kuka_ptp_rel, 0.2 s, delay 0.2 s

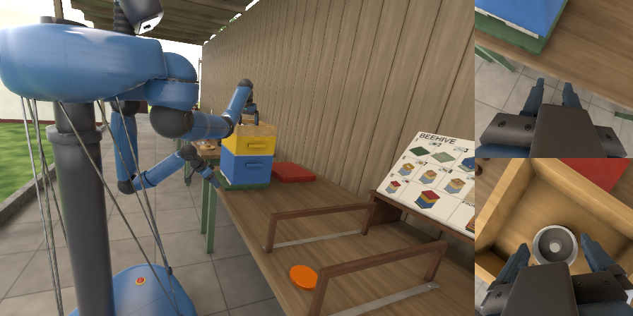R joints -29 73 58 -3 -107 5, 707 126 1055, 39 17 -91, 39 -92 0, 94. L joints -41 -7 136 -21 -95 26, 420 24 780, 64 -8 -77, -13 -99 0, 36. Torso joints 479. Base. Camera -186 -786 1227, 65 71 -29, 75 -65 9

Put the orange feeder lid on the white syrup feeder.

R: PTP_REL {A1 3.40, A2 -0.85, A3 6.15, A4 2.20, A5 2.19, A6 -1.43}
L: PTP_REL {A1 0.01, A2 0.12, A3 -0.13, A4 0.01, A5 -0.04, A6 -0.02}
